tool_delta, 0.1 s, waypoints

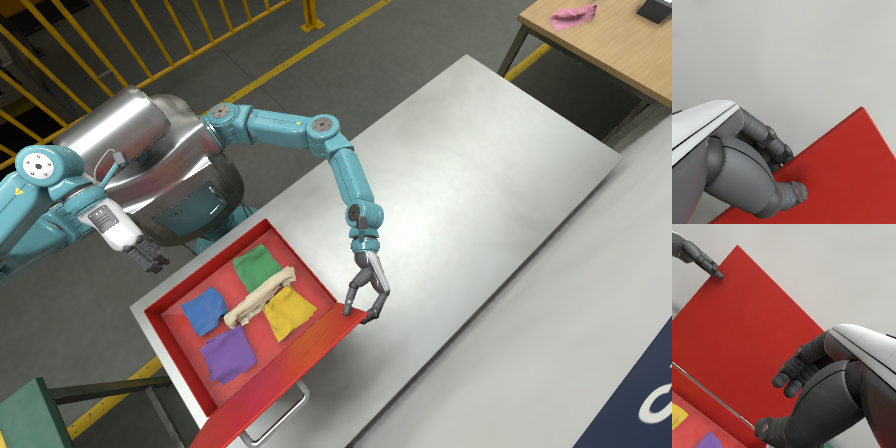R -381 586 187, 17 97 -20, 63 -26 -73, 33, tips 15 23 125, 21 71 126, 4 71 125. L 8 673 79, -59 -2 -81, -77 -27 57, 12, tips 15 -33 124, 21 -60 125, 4 -61 125. Base. Camera 1039, -4 92 39, 100 4 0

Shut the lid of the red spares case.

R500500501500500500501t500500500i500499500m500501500 L500515497498500506501t500500501i500500500m500500500 B500499500
